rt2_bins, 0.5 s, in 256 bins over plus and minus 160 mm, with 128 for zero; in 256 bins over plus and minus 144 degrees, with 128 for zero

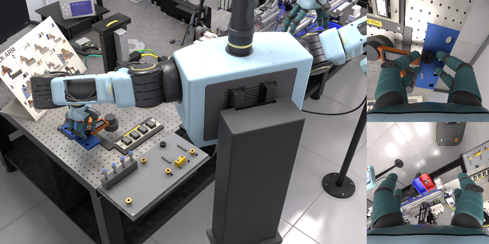R 290 -347 497, 0 0 -100, 0 100 0, 112, tips 19 -66 131, 19 66 131, -19 66 131, -19 -66 131. L 447 411 115, 0 0 -100, -68 74 0, 30, tips 19 23 131, 19 -23 131, -19 -23 131, -19 23 131. Base. Camera -758 396 1180, 71 -22 -67, -30 -95 0

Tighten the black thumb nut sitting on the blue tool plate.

0 128 128 128 128 128 128 0 128 128 128 128 128 128 128 128 128 128 128 128 128 128 129 128 128 130 245 128 122 125 128 137 124 128 138 124 128 118 124 128 128 128
